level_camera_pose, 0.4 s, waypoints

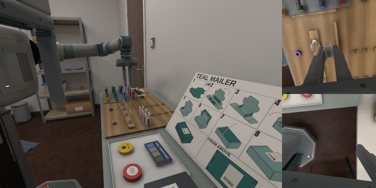R -166 76 187, 0 100 0, 6 0 -100, 128. L -91 191 861, 1 100 0, 95 -1 30, 19. Base. Camera 352, -1 29 96, 100 3 0
R458519297500600500506500400128 L477548465501600500595499530019 B500500500

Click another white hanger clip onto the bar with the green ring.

L458548502500600500595500530000
